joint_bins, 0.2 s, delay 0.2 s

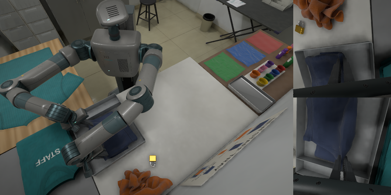R joints 92 38 -82 110 -73 89 -144, 521 -120 875, -16 20 -97, 59 -77 -26, 8. L joints 107 -2 -115 54 -62 95 -92, 684 5 875, -15 20 -97, 59 -77 -25, 8. Torso joints 543. Base. Camera 812 236 1715, -52 -3 -85, -7 100 1

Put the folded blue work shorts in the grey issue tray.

123 132 129 123 128 126 119 10 118 113 125 95 125 137 114 3 128 128 128 128
